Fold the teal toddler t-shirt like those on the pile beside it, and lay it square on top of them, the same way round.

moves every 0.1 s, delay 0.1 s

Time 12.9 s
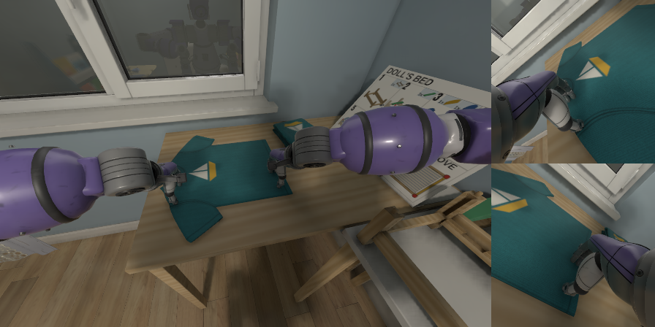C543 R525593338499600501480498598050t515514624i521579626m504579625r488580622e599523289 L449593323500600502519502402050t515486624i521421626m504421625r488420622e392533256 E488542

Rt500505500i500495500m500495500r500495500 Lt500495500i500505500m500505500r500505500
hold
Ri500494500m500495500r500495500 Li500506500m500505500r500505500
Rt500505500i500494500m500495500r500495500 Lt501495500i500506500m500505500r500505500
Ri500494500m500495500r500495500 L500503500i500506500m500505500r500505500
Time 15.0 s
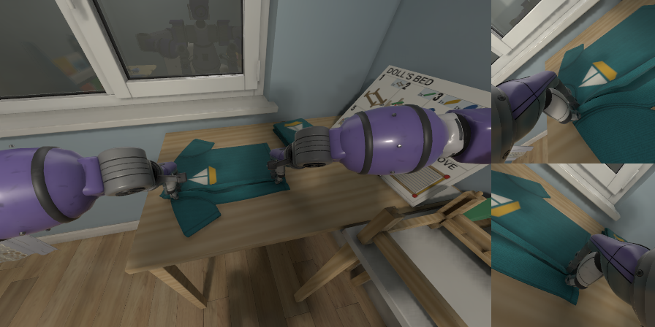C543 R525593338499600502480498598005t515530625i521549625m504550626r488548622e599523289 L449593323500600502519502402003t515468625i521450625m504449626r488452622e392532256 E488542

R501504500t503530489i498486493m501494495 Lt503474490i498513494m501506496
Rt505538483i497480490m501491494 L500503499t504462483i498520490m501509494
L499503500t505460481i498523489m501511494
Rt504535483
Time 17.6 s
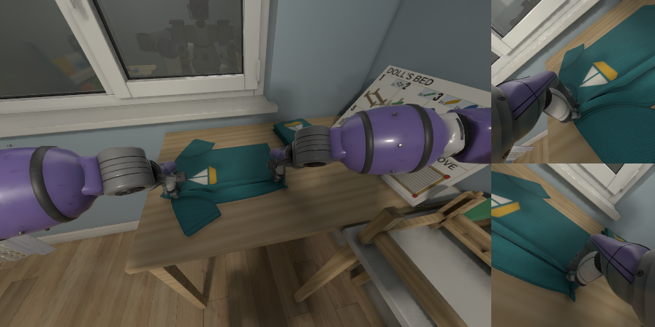C543 R525592338500600501481498598000t515537624i522549625m502546625r488547622e599522289 L449592323500600501519501402001t516466625i522451625m508450626r488452622e392532255 E488542

R500490503 L499490502
R500487504 L499488502
R500487504 L499487503
R500487505 L499486504500499501500
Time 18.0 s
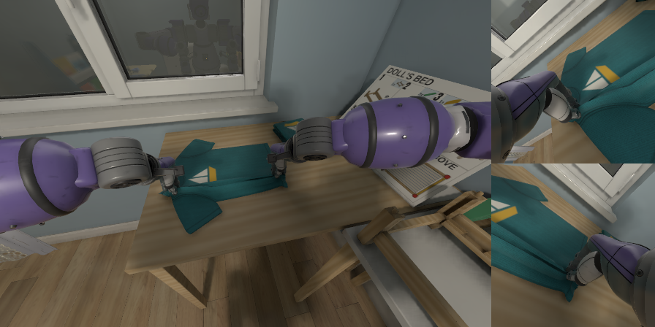C543 R525587339500600502481498598000t515537624i522549625m503547625r488547622e599521289 L449587324500600501519501402001t516466625i522451625m508450626r488453622e392530255 E488542

R499486505 L498486505
R499485506 L498485506500500500500
R499485507 L498484508
R499485508e496489503 L498485508e501490502
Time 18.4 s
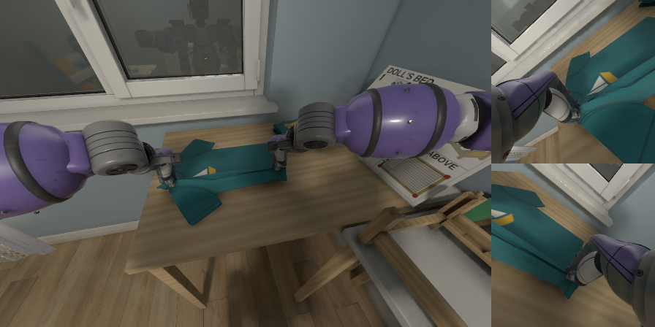C543 R525581342500600502481498598000t515537624i522549625m503547625r488547622e599518289 L448581327500600502520502402001t516466625i522451625m508450626r488453622e392528256 E488542

R498484510e495488502 L498485509
R498485510e496493502 L498485510
R498485510e496495502 L498484511
R499486510 L497485510
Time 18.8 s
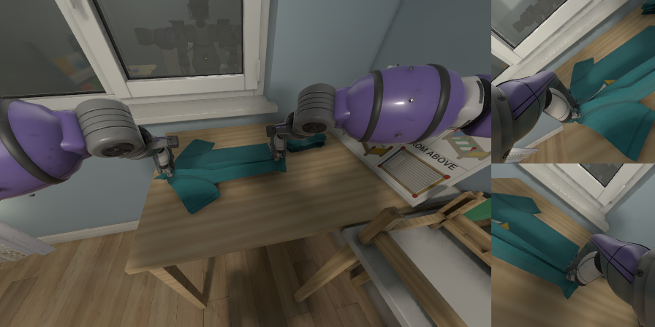C543 R524575346500600501481499598000t515537624i522549625m503547625r488547622e597515290 L447575331499600502519502402001t516466625i522451625m508450626r488453622e393524258 E488542

R498485511 L497485510
R498485511 L498485511
R498486511 L498486511
R498487511 L498487511
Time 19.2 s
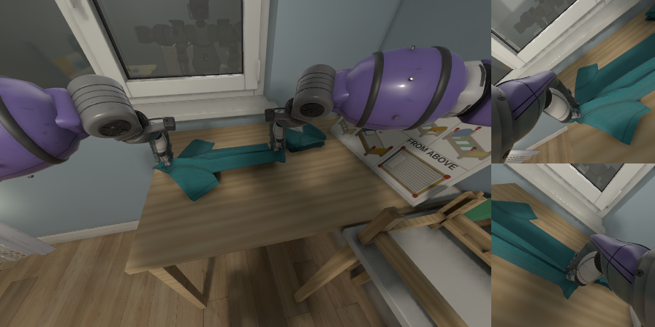C543 R523569350500600502481498598000t515537624i522549625m503547625r488547622e595512291 L446569335500600501519501402001t516466625i522451625m508450626r488453622e395521259 E488542

R498487511 L497487511
R499488511 L498488510
R498488511 L498488510
R498490510 L498490510
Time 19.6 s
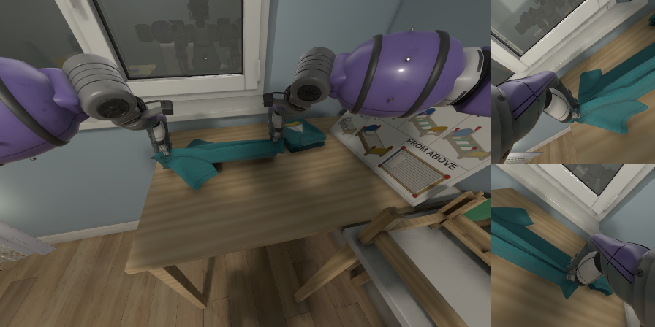C543 R522564355500600502481498598000t515537624i522549625m503547625r488547622e592511292 L445564339500600501519502402001t516466625i522451625m508450626r488453622e396519261 E488542

R498490509 L497490510
R498491509 L498491510
R498492509 L498491509
R499493508e493494503 L498493508
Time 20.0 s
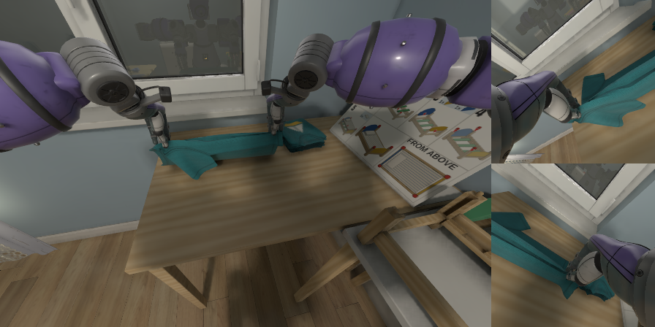C543 R521560359500600502481498598000t515537624i522549625m503547625r488547622e590510293 L444560344500600501519501402001t516466625i522451625m508450626r488453622e398518263 E488542

R499494507 L499494506
L499497504
hold
hold
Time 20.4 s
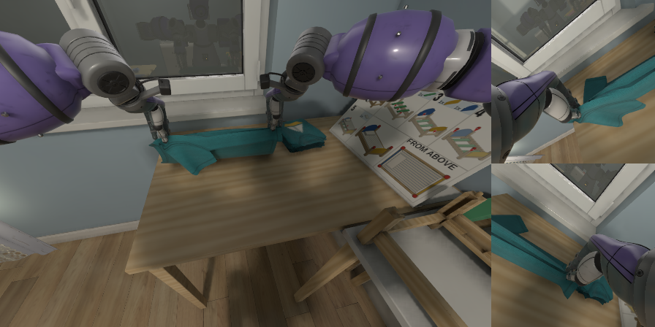C543 R521559361500600502481498598000t515537624i522549625m503547625r488547622e589508294 L444558345500600502519502402001t516466625i522451625m508450626r488453622e399518264 E488542

hold
hold
hold
hold
hold
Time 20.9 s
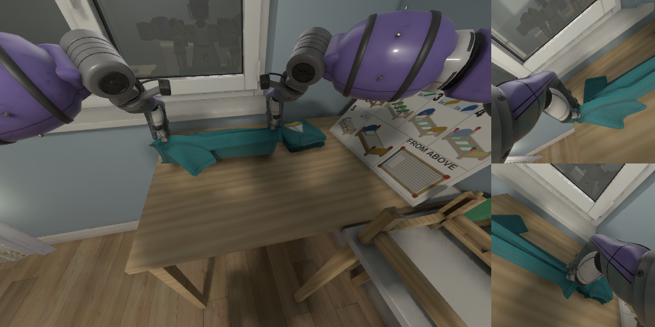C543 R521559361500600502481498598000t515537624i522549625m503547625r488547622e589508294 L444559345500600502519502402001t516466625i522451625m508450626r488453622e399518264 E488542

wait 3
R502500501 L501500500 B500501500
R503500502 L502500501 B499503500
R504500502 L504500502 B498505500
R505499502 L505500503 B498506500
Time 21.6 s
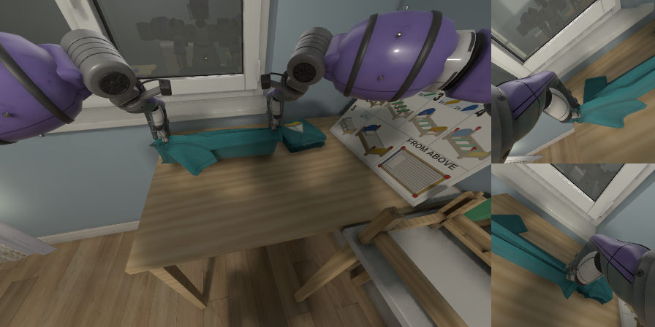C543 R522559361500600502481498598000t515537624i522549625m503547625r488547622e589509293 L445559346499600502519502402001t516466625i522451625m508450626r488453622e399518264 E488542

R507499503 L506500503e505495504 B498507500
R509500505 L508500504e506495505 B498509500
R509500505 L509499505 B497510500
R510501505 L510501505 B497511500
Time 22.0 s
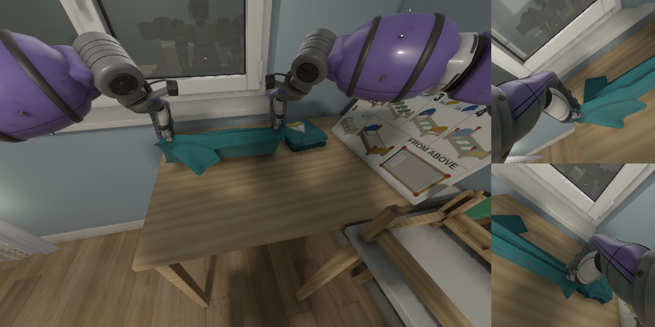C543 R525559363500600502481498598000t515537624i522549625m503547625r488547622e590509292 L448559347500600502519502402001t516466625i522451625m508450626r488453622e401517266 E488542

R512499506 L512499506 B497512500
R513500506 L513500506 B496513500
R514500507 L513500507 B496515500
R514500507 L513500506 B496515500
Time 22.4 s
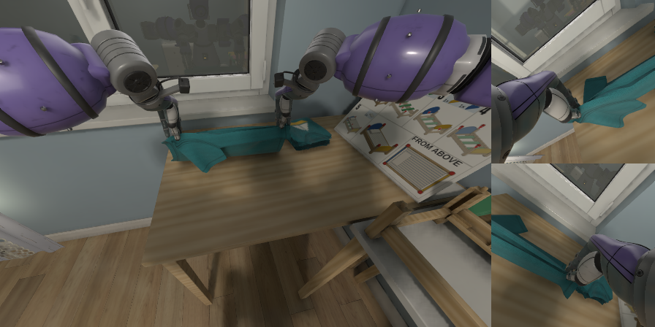C543 R529559365500600502481498598000t515537624i522549625m503547625r488547622e592510291 L453559350499600501519501402001t516466625i522451625m508450626r488453622e405517269 E488542

R515500508 L515500507 B496516500
R515501508 L515500508 B495516500
R516500508 L516499508 B495517500
R516500508 L515499508 B495517500
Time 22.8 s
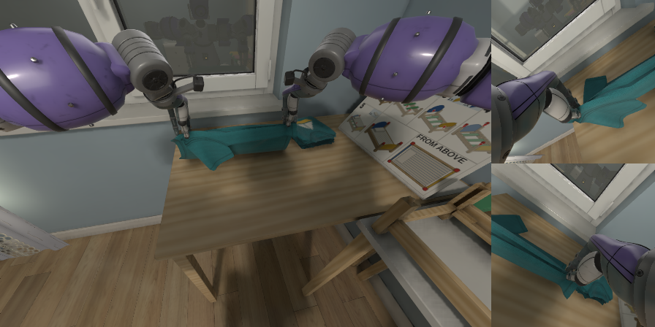C543 R536559368500600501481499598000t515537624i522549625m503547625r488547622e594512290 L459559353500600501520501402001t516466625i522451625m508450626r488453622e411517273 E488542

R515499508 L514500508 B495517500
R515500508 L515501508 B495517500
R515500507 L515500508 B496516500
R515500507e502498498 L515499507e514497507 B496516500
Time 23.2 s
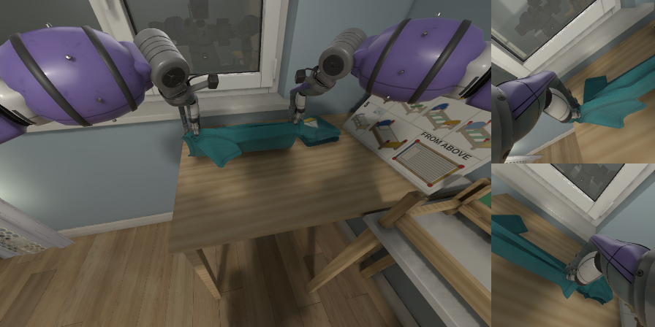C543 R542559372500600502481498598000t515537624i522549625m503547625r488547622e596513289 L465559356500600501519501402001t516466625i522451625m508450626r488453622e417517277 E488542

R515500508 L515500508e514497507 B496515500
R514499507 L513500507e513498506 B496515500
R513500506 L512500506e513498506 B496514500
R512499506 L512499506 B496513500
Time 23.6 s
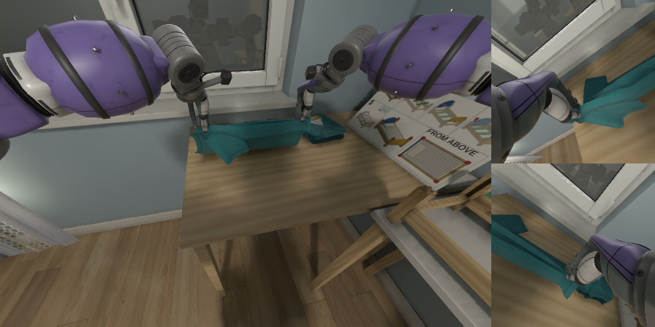C543 R548558374500600502481498598000t515537624i522549625m503547625r488547622e596512288 L471558359499600501519501402001t516466625i522451625m508450626r488453622e423515280 E488542

R511502505 L511501505 B496511500
R511500506 L510500505 B497510500
R508500505 L508500504 B498509500
R507500504 L507500504 B498508500
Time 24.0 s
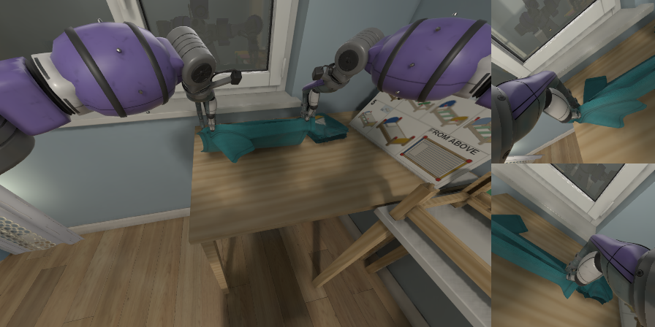C543 R552559377500600502481498598000t515537624i522549625m503547625r488547622e597513289 L475559361499600501519502402001t516466625i522451625m508450626r488453622e427516282 E488542

R505500503 L505500503 B498506500
R505500502 L504500502 B499505500
R504500501 L503500501
hold
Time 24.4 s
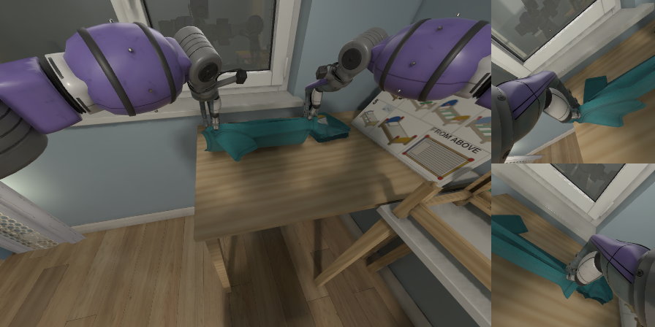C543 R554559378500600502481498598000t515537624i522549625m503547625r488547622e597513289 L477559362500600502519502402001t516466625i522451625m508450626r488453622e429516283 E488542

hold
hold
hold
hold
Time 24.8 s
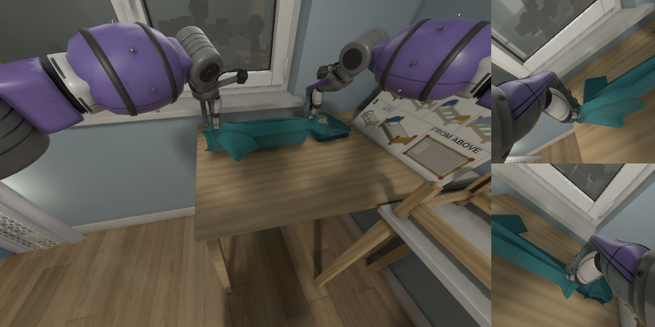C543 R555559378500600502481498598000t515537624i522549625m503547625r488547622e598513289 L478559362500600502519502402001t516466625i522451625m508450626r488453622e430516283 E488542

R500500501502500500500 L500500501502500500500
R499500502504500501500 L500500502504500501500
R499500503506500501500 L499500503506500501500
R499500503507500501500 L498500503507500501500
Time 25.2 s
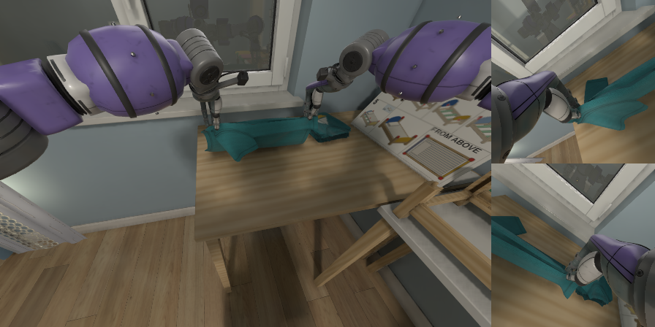C543 R554559379499600507481493598000t515537624i522549625m503547625r488547622e599514288 L477559363499600507519507402001t516466625i522451625m508450626r488453622e429516283 E488542

R499500503507500501500 L498500503507500501500
R499501502507500502500 L499500503507500502500
R500501503508500502500 L499501503508500502500
R499500502509499502500 L499501503509500502500
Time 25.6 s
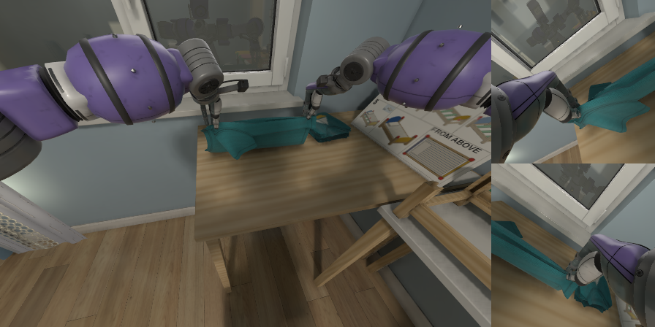C543 R554559380497598517482483597000t515537624i522549625m503547625r488547622e601516286 L477559365496598517519518403001t516466625i522451625m508450626r488453622e427517282 E488542

R499500502509499502500 L499501502509500502500
R500501501509500502500 L499500501509500501500
R500501501510500502500 L500500500509500501500t504460480
R500501500510500502500 L500501500509500502500
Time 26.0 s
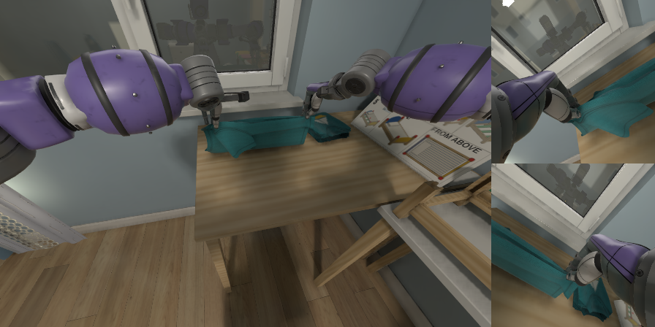C543 R553559381494595530482469593000t515537624i522549625m503547625r488547622e605518283 L477559366494595530519531407000t516466625i522451625m508450626r488453622e424519281 E488542

R500502499510500502500 L500502499510500502500e495502498
R501503498510500502500 L500504498510500502500
R501506497510500502500 L500506497510500502500
R501508496511500502500 L501508497510500503500
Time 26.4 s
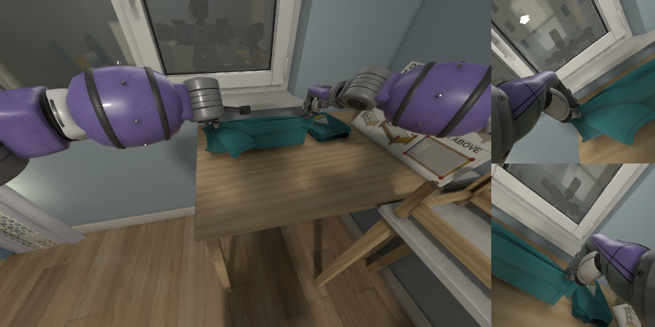C543 R553560381492590544483456588000t515538624i522549625m503547625r488547622e608522280 L477560366492590543518544412000t516466625i522451625m508450626r488453622e422521280 E488542

R501510496509500502500 L500510496510500502500
R500510496507500502500 L501510496508500501500
R501509495505500501500 L501510495505500501500
R501508494504500501500 L501508494503500501500
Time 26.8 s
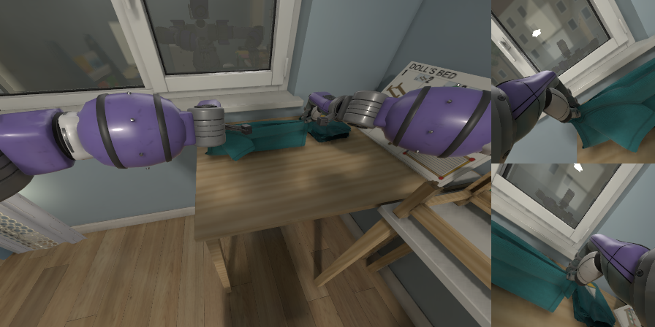C543 R554563380490584553484446583000t515538624i522549625m503547625r488547622e611527277 L477563365489584553517554418000t516465625i522451625m508450626r488453622e421525280 E488542

R502508493 L501508492502501501500
R502508492502500500500e504502494 L501508491502500500500
R502508490e505501493 L502508490
R502507489501500500500e505501493 L502507490501500500500
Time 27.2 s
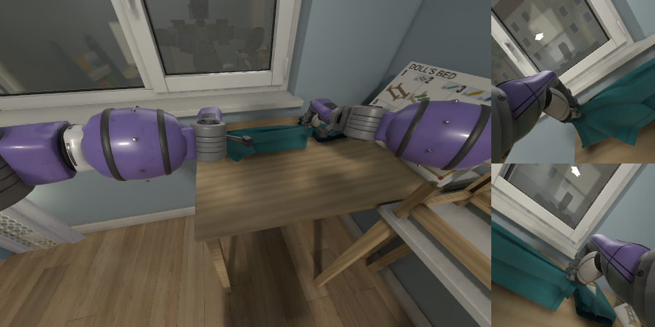C543 R554567377489582556484443581000t515538624i522549625m503547625r488547622e613529274 L477567361489582556516557419000t516465625i522451625m508449626r488453622e420528280 E488542

R503508489 L502508489
R502506490501500500500 L502506490e500500500
R502506491 L502506491
R502505492 L502504492
